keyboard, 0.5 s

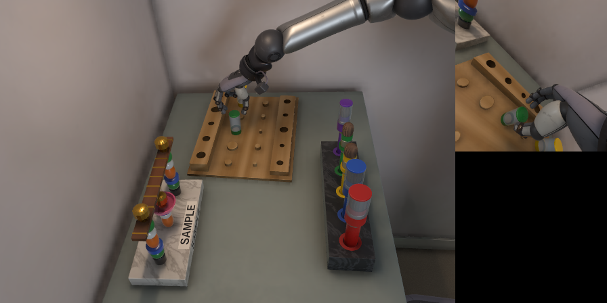R -45 605 796, 0 100 0, -96 0 29, 38, tips 13 14 104, 20 65 105, 5 65 105, -8 34 56. Base. Camera 687, -7 68 73, 99 10 0

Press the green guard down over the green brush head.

> a1 f9 x17 thumb 0 8 0 index 0 -10 0 middle 0 -10 0
